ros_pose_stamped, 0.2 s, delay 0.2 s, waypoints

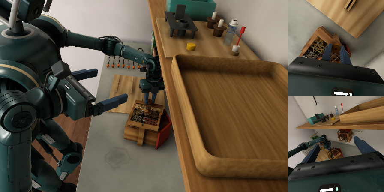R 341 -332 505, 78 62 -13, 61 -79 -7, 110. L 540 64 148, 1 0 -100, 97 24 1, 27. Base. Camera 352 -792 822, 14 79 -60, 99 -10 11
right_pose: {position: {x: 0.3410, y: -0.3316, z: 0.5051}, orientation: {x: -0.717, y: -0.223, z: -0.616, w: 0.240}}
right_gripper: {position: 0.1100}
left_pose: {position: {x: 0.5398, y: 0.0645, z: 0.1477}, orientation: {x: 0.615, y: 0.788, z: 0.003, w: 0.001}}
left_gripper: {position: 0.0265}
base: {forward: 0.0000, left: 0.0000, turn_left: 0.000}

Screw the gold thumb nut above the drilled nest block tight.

right_pose: {position: {x: 0.3409, y: -0.3317, z: 0.5051}, orientation: {x: -0.717, y: -0.223, z: -0.616, w: 0.240}}
left_pose: {position: {x: 0.5399, y: 0.0647, z: 0.1484}, orientation: {x: 0.768, y: 0.640, z: 0.003, w: 0.001}}
left_gripper: {position: 0.0234}
base: {forward: 0.0002, left: -0.0002, turn_left: 0.000}
